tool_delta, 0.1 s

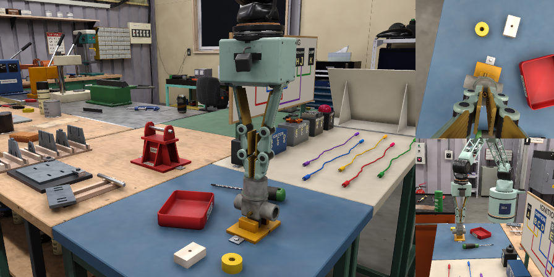R 91 222 636, 0 100 0, -83 0 56, 8. Camera 359, 0 25 97, 100 1 0

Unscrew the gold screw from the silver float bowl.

R500500500500500457499
